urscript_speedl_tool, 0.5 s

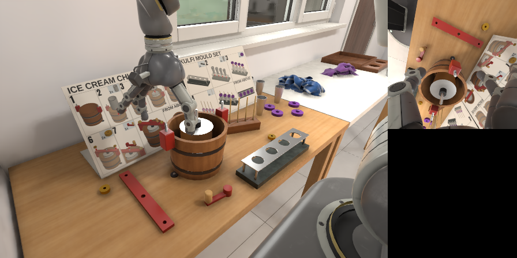R -77 284 512, 0 100 0, -87 0 49, 121, tips 0 -75 176, 30 124 157, 0 70 178, -30 125 157. Camera 503, 0 52 85, 100 1 0

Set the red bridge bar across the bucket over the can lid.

speedl(in_tool([0.157, 0.045, 0.146, 0.01, 0.00, -0.90]), a=5)
rq_move(108)
set_thumb([0.000, 0.023, 0.000])
set_index([0.000, 0.000, 0.000])
set_middle([0.000, -0.037, 0.000])
set_ring([0.000, 0.000, 0.000])
